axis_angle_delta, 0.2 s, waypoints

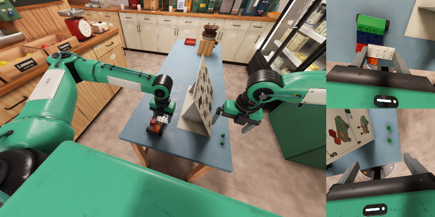R 439 -168 173, 0 0 -100, -6 -100 0, 110. L 441 123 102, 0 0 -100, -4 -100 0, 63. Base. Head 17 50. Camera 129 23 572, 61 19 -77, 30 -95 0

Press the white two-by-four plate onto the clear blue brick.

right position: 0.0 0.1 0.0; rotation: -0.65 -0.75 0.10 0.1
left position: 1.8 2.7 -0.5; rotation: 0.07 0.05 -1.00 0.8; gripper: 4.7
base: 0.0 0.0 0.0
